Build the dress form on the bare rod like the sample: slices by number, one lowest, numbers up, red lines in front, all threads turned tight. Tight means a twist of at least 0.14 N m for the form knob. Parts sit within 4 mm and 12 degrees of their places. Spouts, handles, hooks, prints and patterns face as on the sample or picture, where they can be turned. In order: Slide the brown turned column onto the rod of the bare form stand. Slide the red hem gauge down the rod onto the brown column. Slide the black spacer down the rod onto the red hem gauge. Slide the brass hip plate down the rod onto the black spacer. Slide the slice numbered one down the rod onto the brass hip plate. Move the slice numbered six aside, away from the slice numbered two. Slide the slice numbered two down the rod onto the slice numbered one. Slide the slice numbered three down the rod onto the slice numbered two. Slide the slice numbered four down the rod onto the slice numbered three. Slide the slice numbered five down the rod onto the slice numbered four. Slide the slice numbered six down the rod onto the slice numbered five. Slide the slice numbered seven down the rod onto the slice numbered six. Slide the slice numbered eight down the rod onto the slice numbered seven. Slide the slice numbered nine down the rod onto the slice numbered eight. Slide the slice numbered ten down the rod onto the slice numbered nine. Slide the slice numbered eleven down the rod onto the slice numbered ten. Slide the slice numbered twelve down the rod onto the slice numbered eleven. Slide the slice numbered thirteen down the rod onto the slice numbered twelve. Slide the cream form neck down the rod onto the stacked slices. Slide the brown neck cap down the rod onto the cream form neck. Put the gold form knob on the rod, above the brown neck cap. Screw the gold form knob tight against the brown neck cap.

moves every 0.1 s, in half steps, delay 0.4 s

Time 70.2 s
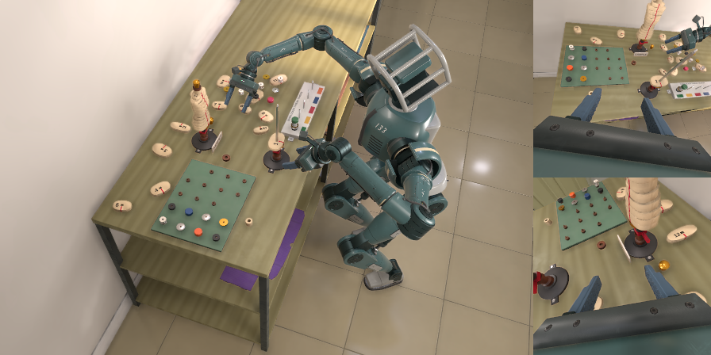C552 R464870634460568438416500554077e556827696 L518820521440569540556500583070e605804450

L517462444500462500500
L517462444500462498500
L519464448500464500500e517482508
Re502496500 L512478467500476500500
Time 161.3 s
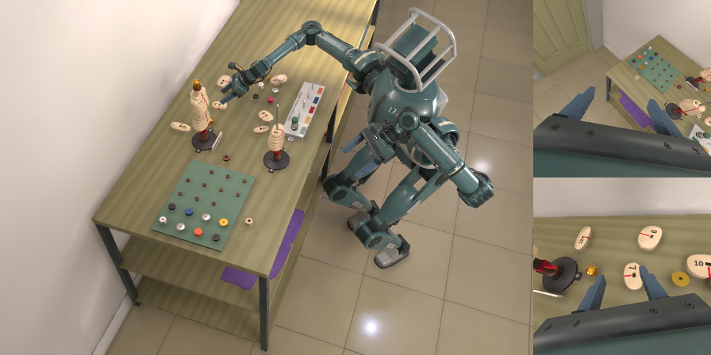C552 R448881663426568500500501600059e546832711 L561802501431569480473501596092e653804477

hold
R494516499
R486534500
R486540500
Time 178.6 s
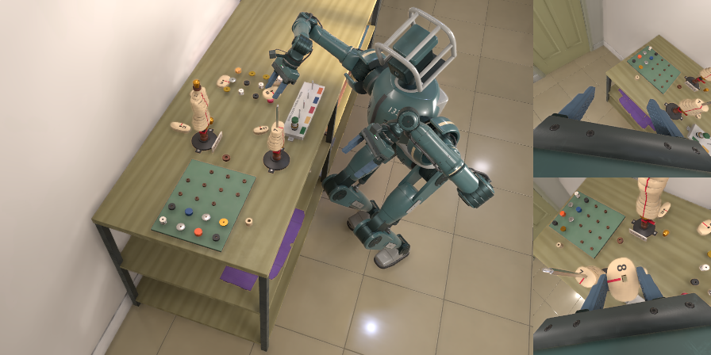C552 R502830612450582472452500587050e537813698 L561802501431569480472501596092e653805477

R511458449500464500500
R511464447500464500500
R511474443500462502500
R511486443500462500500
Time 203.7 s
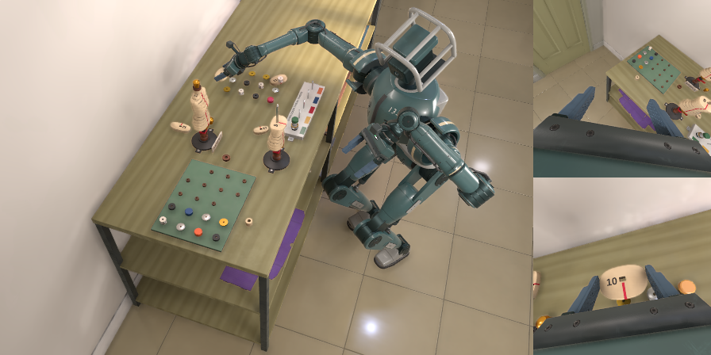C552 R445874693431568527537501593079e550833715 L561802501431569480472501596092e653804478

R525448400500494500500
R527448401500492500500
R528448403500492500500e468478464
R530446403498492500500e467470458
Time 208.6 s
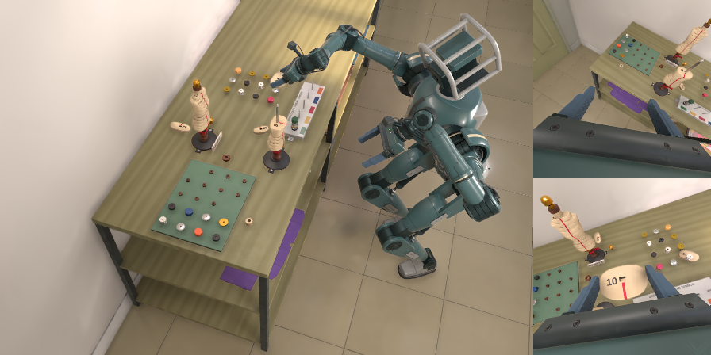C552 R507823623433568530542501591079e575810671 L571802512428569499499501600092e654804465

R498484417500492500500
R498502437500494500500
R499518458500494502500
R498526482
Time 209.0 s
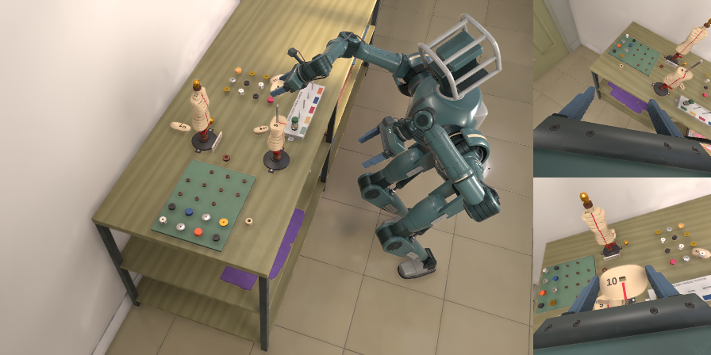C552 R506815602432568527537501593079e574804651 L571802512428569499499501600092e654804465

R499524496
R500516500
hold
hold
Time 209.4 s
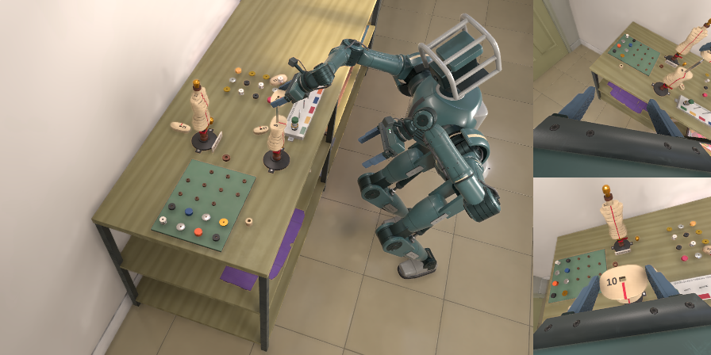C552 R506815588431568524533501594079e575803639 L571802511428569499499501600092e654804465

hold
R498500502500500498500
R496502501
R498504500
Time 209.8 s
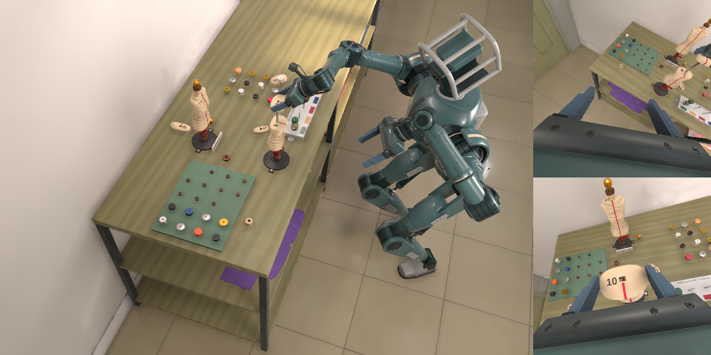C552 R506818587430568523532501595079e574805640 L571802512428569499499501600092e654804465

R500506500
R500508500
R500512500
R500514500
R500512500
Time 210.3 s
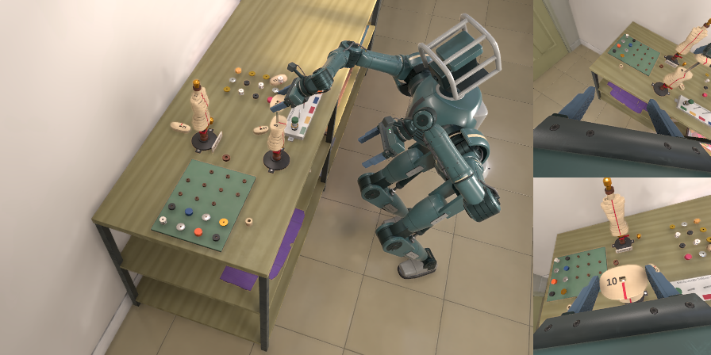C552 R506819587431568523532501595079e574805640 L571802512428569499499501600092e654804465

R500508500
hold
hold
hold
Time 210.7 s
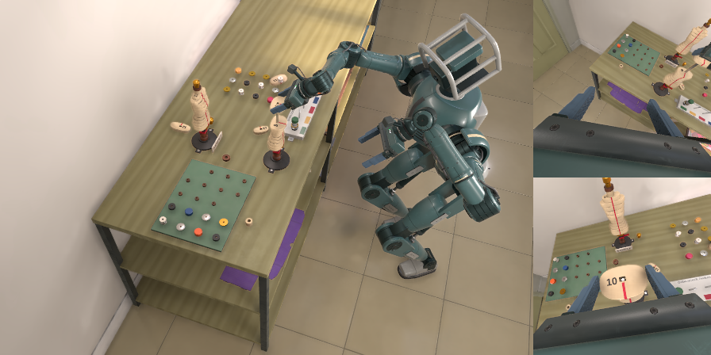C552 R506821587431568523532501595079e573806640 L571802512428569499499501600092e654804465

R500502500
R500508500
R500524502
R500540502
R500554500
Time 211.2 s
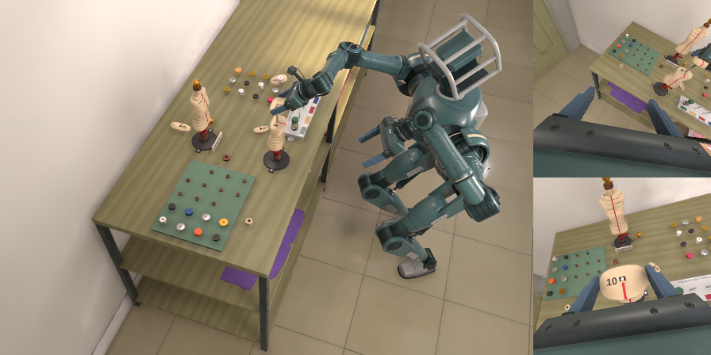C552 R506822587431568523532501595079e573807640 L571802512428569499499501600092e654804465

R500558500
R500552500
R500544500
R500532500
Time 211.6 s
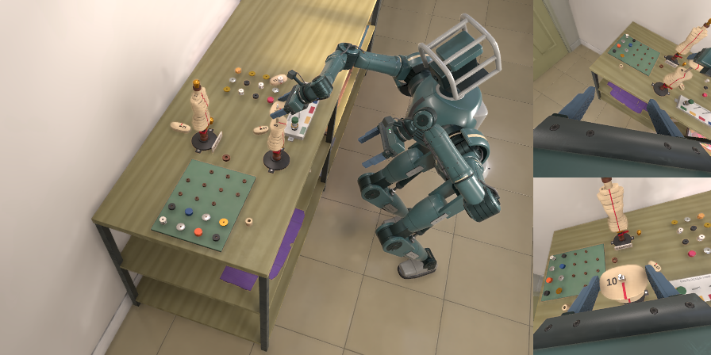C552 R506828588431568523532501595079e572809642 L571802512428569499499501600092e654804465

R500522500
hold
hold
hold
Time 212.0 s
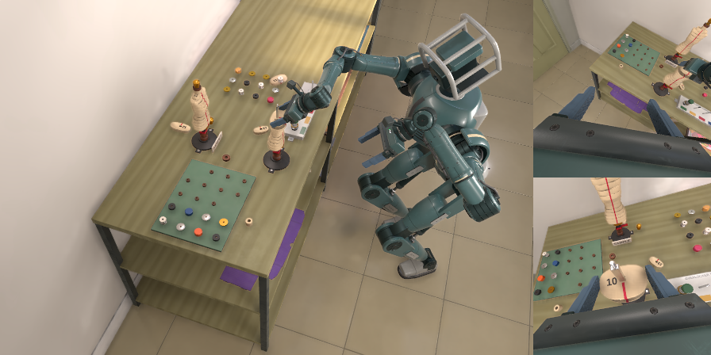C552 R506839588431568523532501595079e571815644 L571802512428569499499501600092e654804465

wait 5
R500498500500500500513
hold
hold
hold
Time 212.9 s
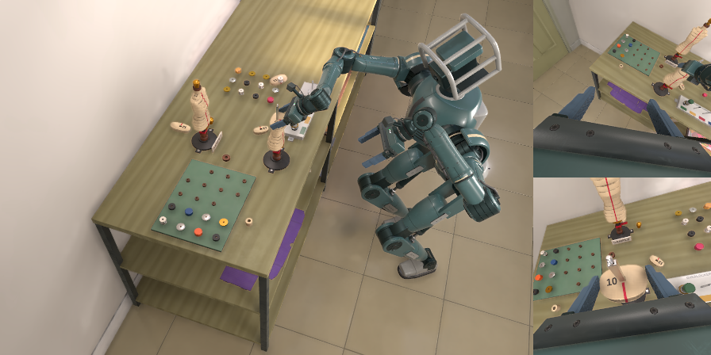C552 R506841588431568523532501595079e570816644 L571802512428569499499501600092e654804465

hold
hold
R521484493500500500509
R542466485
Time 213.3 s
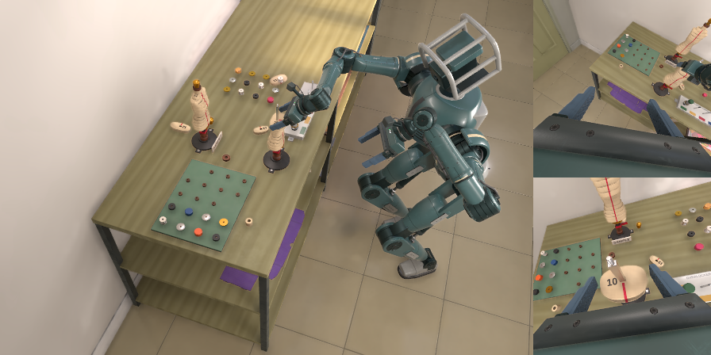C552 R506840588431568523532501595092e570816644 L571802512428569499499501600092e654804465

R561448482e511460495
R566446490e518442504
R552466533500498498500e520442549
R530494580499498496500e515468591
R513514606497500494500
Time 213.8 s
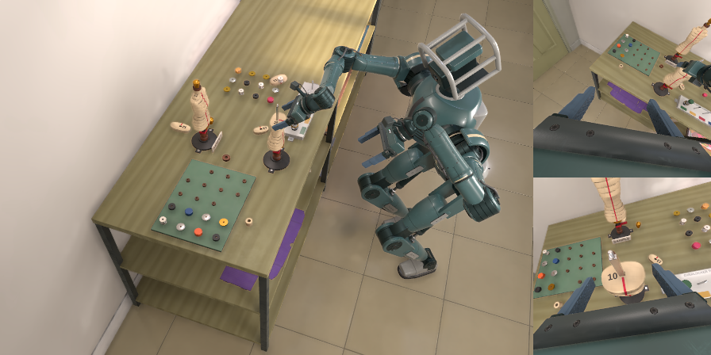C552 R510837586431568523532501595101e571814644 L571802512428569499499501600092e654804465

R507522608
R503526605499502494500
R501530605499506494500
R497534604499508494500
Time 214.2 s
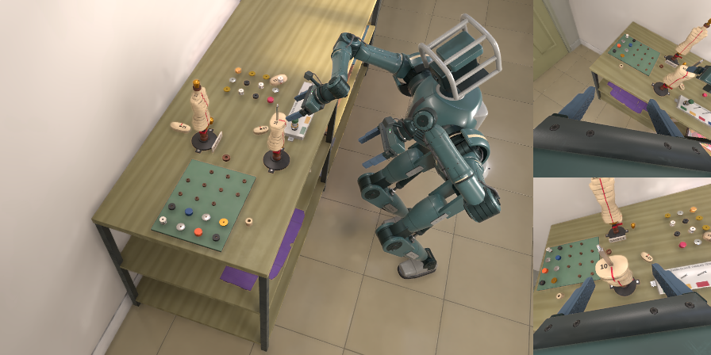C552 R521830593431569522531501595101e574804653 L571802511428569499499501600092e654804465

R495536604499510496500
R495538602499512496500
R493540602499512496500
R491542602499514496500e537524561
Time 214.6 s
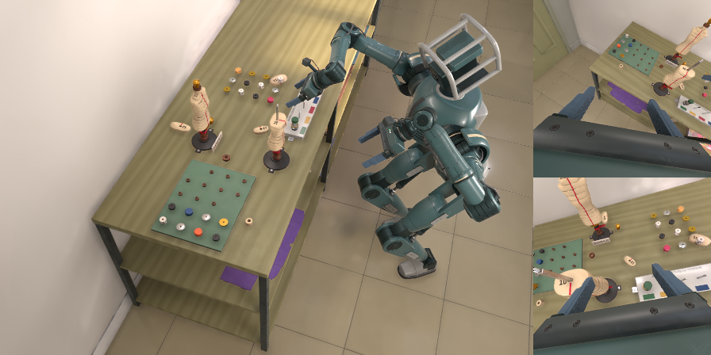C552 R521835615434572522533501594101e577809675 L571802512428569499499501600092e654804465

R491546600499514496500e537524555
R490548597499516496500e536526549
R488552597499516496500e533530542
R488552595499516496500
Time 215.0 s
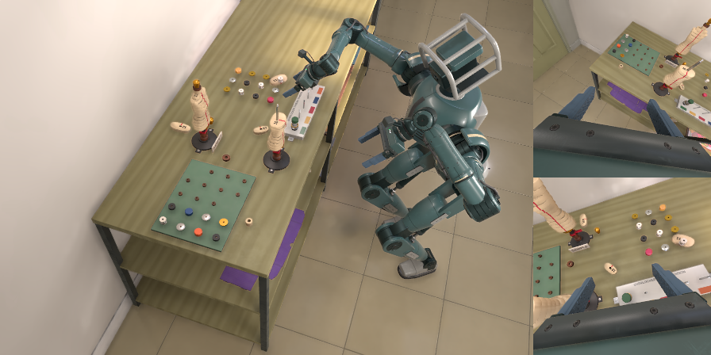C552 R520843637438574526540501592101e584815691 L571802512428569499499501600092e654804465

R490554595499516496500
R490554594497518496500
R488554591496518498500
R490556594498516498500
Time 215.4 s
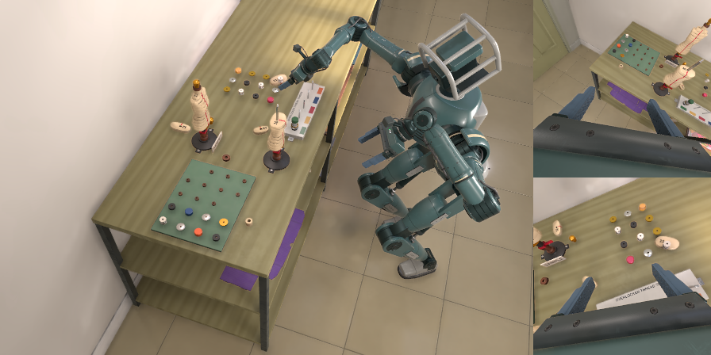C552 R517853658444576532550501587101e591821702 L571802512428569499499501600092e654804465

R492556592499516496500
R493552590497514496500
R493550584496514498500
R497546574498512498500
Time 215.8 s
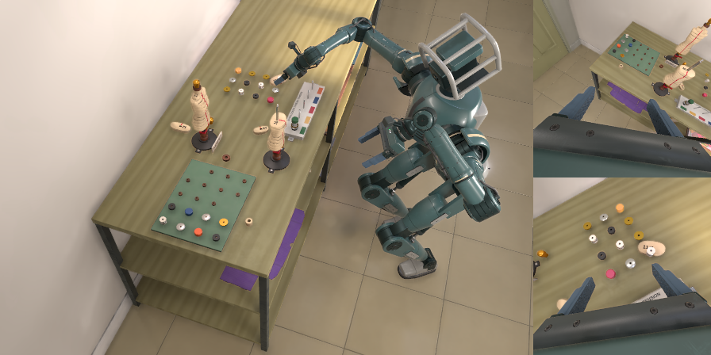C552 R514865679450579537561501579101e598827709 L571802512428569499499501600092e654804465

R496542560498508498500
R495538542498506500500
R495532526
R498520512500502500500
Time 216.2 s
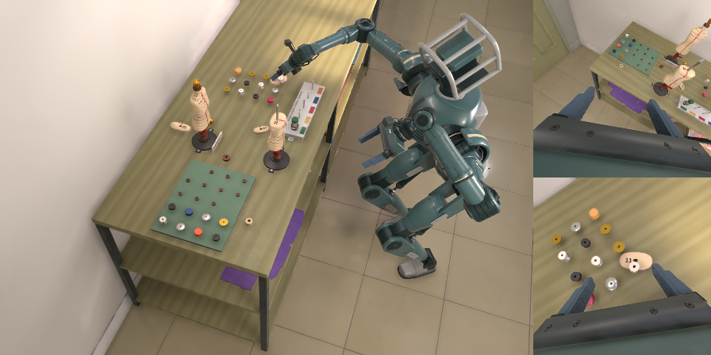C552 R513876698457581540569501572101e602831713 L571802512428569499499501600092e654804465

R499506504
hold
hold
R496518503
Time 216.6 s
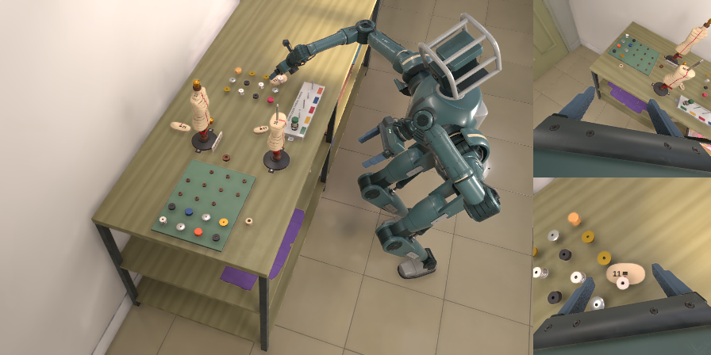C552 R511885708460582541573501569101e603833713 L571802512428569499499501600092e654804465

R491536509
R491542511
R493536507
R496528503
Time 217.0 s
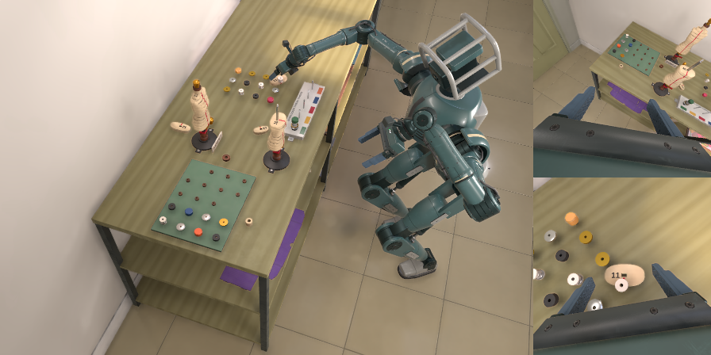C552 R511886708460582542573501569101e603833713 L571802512428569499499501600092e654804465

R498518502
R500510500
hold
hold
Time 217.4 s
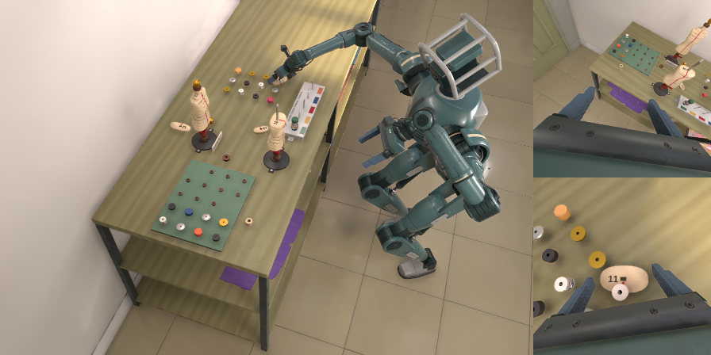C552 R510894710460582542573501569101e602835712 L571802512428569499499501600092e654804465

hold
R500500500500502500460
R500500500500502500460
R500500500500500500460
R500500500500500500460
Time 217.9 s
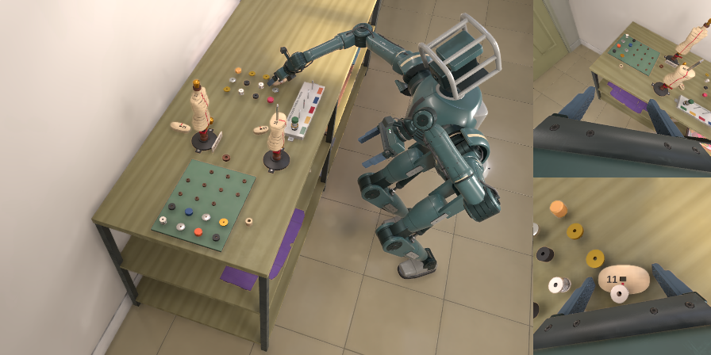C552 R509896710460582542573501569101e601836712 L571802512428569499499501600092e654804465

R500500500500500500490
R500500500500500500490
R500500500500500500490
hold
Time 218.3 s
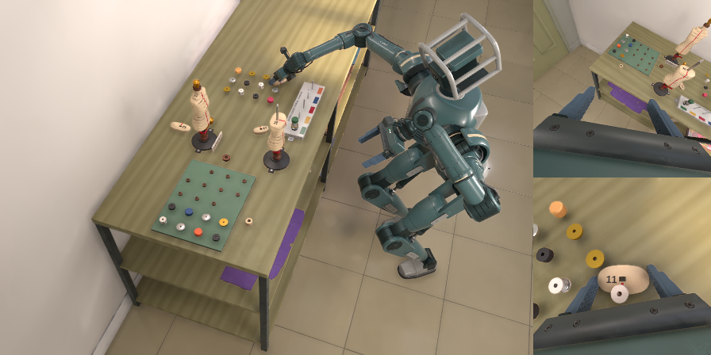C552 R509896710460582542573501568085e601836712 L571802512428569499499501600092e654804465

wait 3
R500498502500496500500
R501498504500494500500
R501498506500494500500
R501500508500494500500
R499500508500494500500
R499500508500492500500
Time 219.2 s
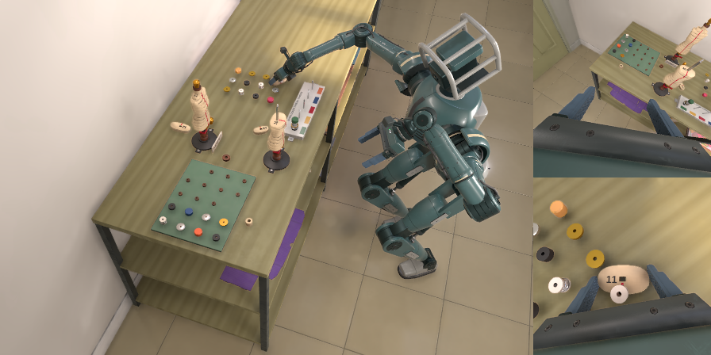C552 R509896711460582541572501569084e601836712 L571802512428569499499501600092e654804465

R501500508500492500500
R503500510500492500500
R502500512500492500500
R500500512500494500500
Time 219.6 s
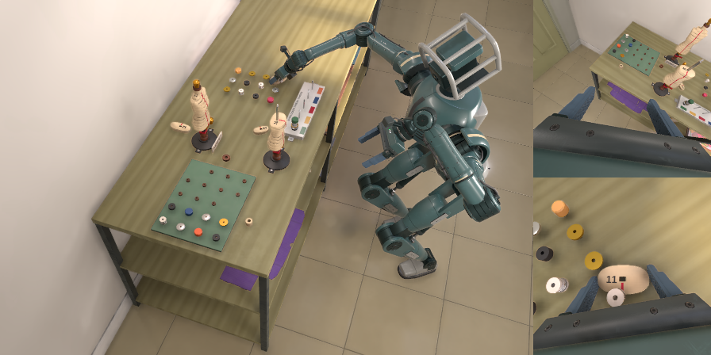C552 R509896712458582539569501572084e603836713 L571802512428569499499501600092e654804465

R500500512500494500500
R500498512500492500500
hold
R500494502
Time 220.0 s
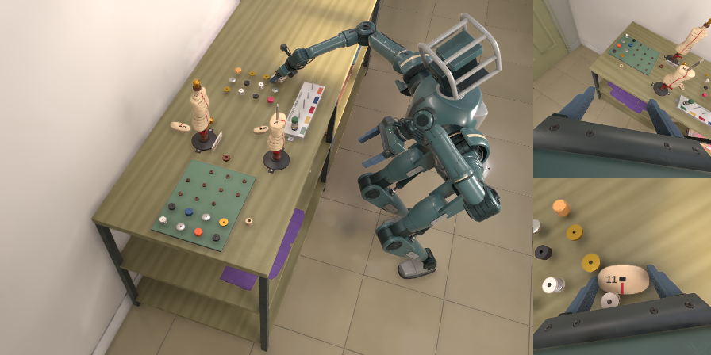C552 R510896715455582537564501576084e605836714 L571802512428569499499501600092e654804465

R500486500
R500474500
R500454498
R501436494
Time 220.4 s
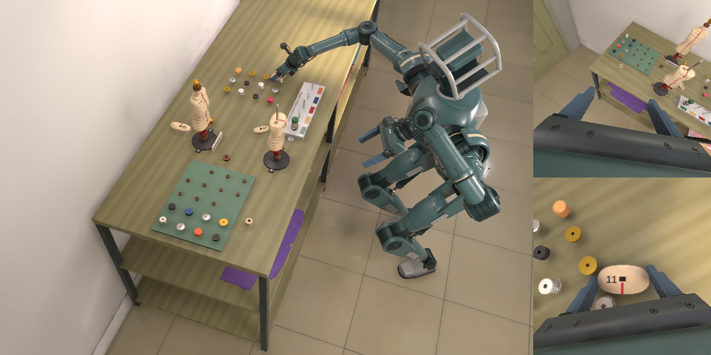C552 R510896717454582535561501579084e607836715 L571802512428569499499501600092e654804465

R498424471500498500500e498478500 Le502500500
R495422443500494500500e487476492
R492426418500492500500
R491430410500492500500
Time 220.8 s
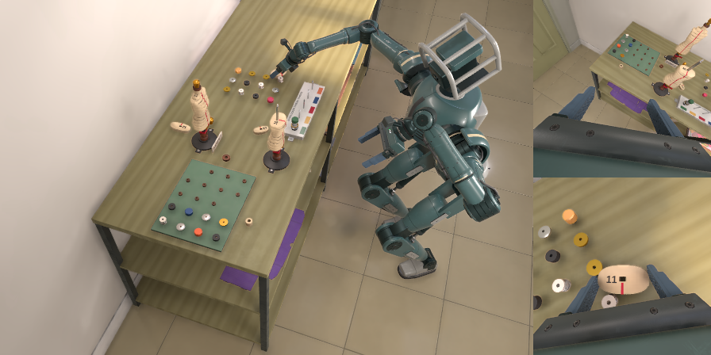C552 R510888716454582535561501579084e607835716 L571802512428569499499501600092e654804465

R490432406500492500500
R492434404500492498500
R492436404500490498500
R490436406500490500500
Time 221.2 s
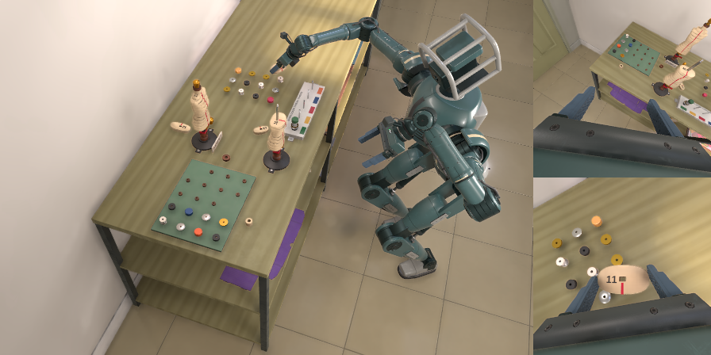C552 R509872703452581533558501582084e606831715 L571802512428569499499501600092e654804465

R492436406500490500500e461466461
R492434404500490500500
R492436404500490500500
R492438404498490500500
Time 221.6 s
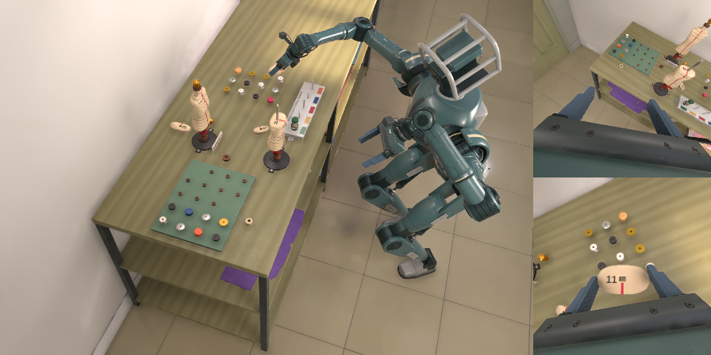C552 R507858683451582530552500585084e597826709 L571802512428569499499501600092e654804465

R494438402500490500500
R494438401500488502500
R494442401500488502500
R494444401500488500500
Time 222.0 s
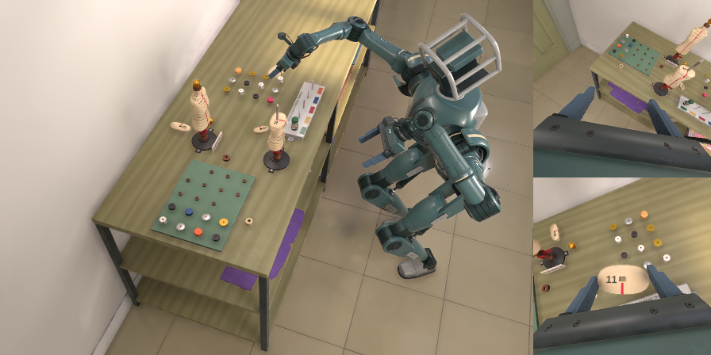C552 R506844662449582526546500589084e589819699 L571802512428569499499501600092e654804465

R497446399500488500500
R497448397500486500500e482460423
R499452395500486500500
R499454393500486502500
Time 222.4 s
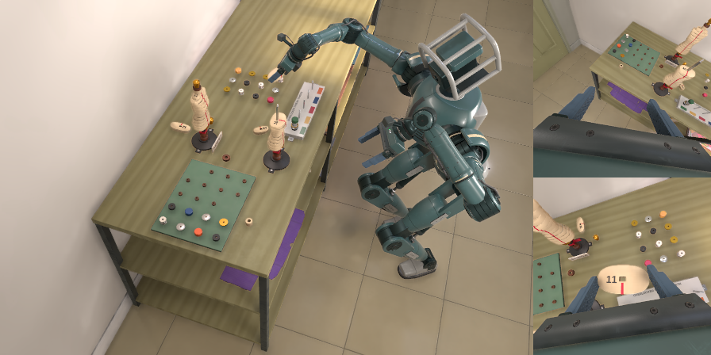C552 R505831641446582522539501592084e581812686 L571802512428569499499501600092e654804465

R500458391500484500500
R500462391500484500500
R499470395500484502500
R500482407500486502500
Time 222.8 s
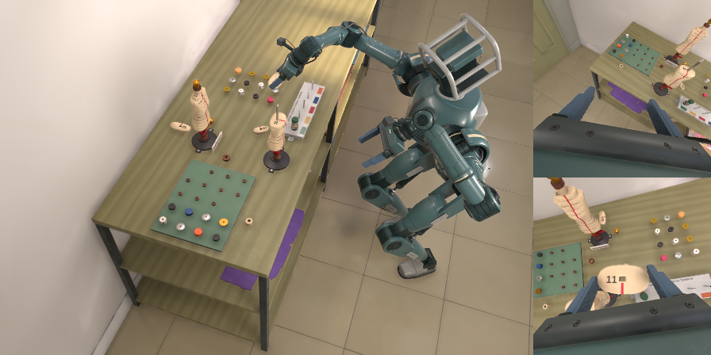C552 R505821619445582517529500596084e577804669 L571802512428569499499501600092e654804465

R501500428498488500500
R501516448498490500500
R499526474
R501526492
